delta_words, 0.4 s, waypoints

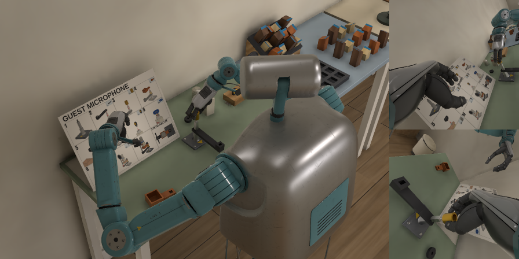R 4 1236 1426, -24 94 25, -73 0 -69, 19, tips 16 30 124, 24 65 125, 7 64 124. L -231 1106 1187, 14 90 42, 10 41 -91, 43, tips 15 -17 124, 24 -76 125, 6 -75 125. Base. Camera 1379, 0 68 73, 100 0 0

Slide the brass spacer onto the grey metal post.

R down 11 close 15t501514496i499493498m500493497 L right 0 open 1t500500500i500500500m500500500
